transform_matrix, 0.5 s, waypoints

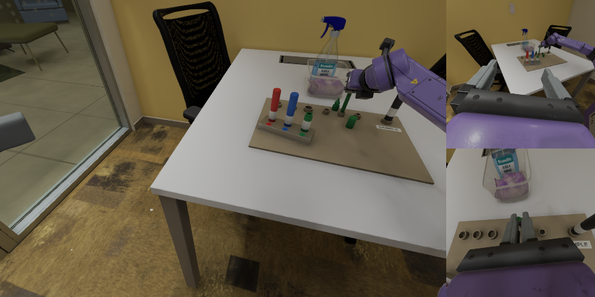R 631 -605 832, 73 -40 -56, -48 -88 0, 11. L 378 138 1024, 57 -82 -8, -81 -55 -20, 94. Base. Camera 132 -25 1125, 73 -22 -65, -29 -96 0
right matrix: 0.490 -0.481 0.727 0.631 -0.271 -0.877 -0.398 -0.605 0.828 -0.002 -0.560 0.832; gripper: 0.011
left matrix: -0.123 -0.810 0.573 0.378 -0.180 -0.550 -0.816 0.138 0.976 -0.203 -0.078 1.024; gripper: 0.094
base: 0.000 0.000 0.000

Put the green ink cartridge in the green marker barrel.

right matrix: 0.561 -0.063 0.826 0.571 -0.035 -0.998 -0.052 -0.431 0.827 0.001 -0.562 0.919; gripper: 0.000
left matrix: -0.123 -0.810 0.573 0.378 -0.180 -0.550 -0.816 0.139 0.976 -0.203 -0.078 1.024
